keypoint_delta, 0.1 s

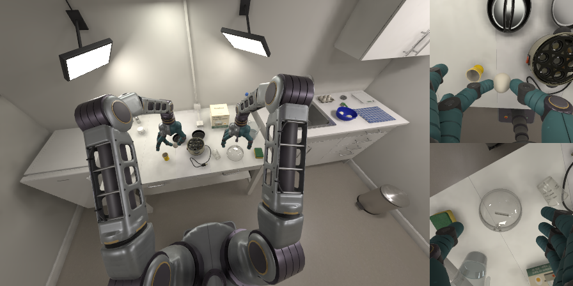R 174 902 706, 0 100 0, -97 0 26, 169, tips 0 -100 232, 37 96 235, 0 97 235, -37 96 235. L -313 876 693, -5 100 -1, 98 6 17, 32, tips 0 33 232, 37 -125 232, 0 -28 234, -37 -125 232. Camera 1041, 0 78 62, 100 0 0

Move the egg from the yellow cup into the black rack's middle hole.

R501500500503500499495500501t500500500i500500500m500500500r500500500 L564501525486499499515501504t500490497m500514496
